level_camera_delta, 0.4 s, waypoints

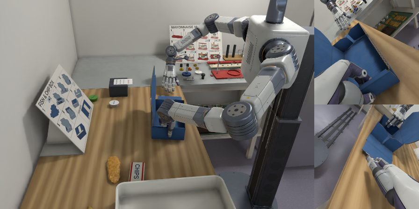R 102 779 1530, -1 100 0, -8 0 -100, 29, tips 56 104 74, 27 143 97, 4 153 102, -17 145 97, -40 121 87. L 67 762 1011, -1 100 0, -5 0 -100, 3, tips 16 -32 124, 27 -50 124, 7 -51 123, -10 -43 55, -22 -41 52. Base. Camera 797, 1 51 86, 100 -1 0

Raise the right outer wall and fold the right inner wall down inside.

R504509497500500499501t499500500i501501500m500500500r500499500l499502498 L503509494511501498497t503465484i493512493m498513493r500501501l501501501 B500500500
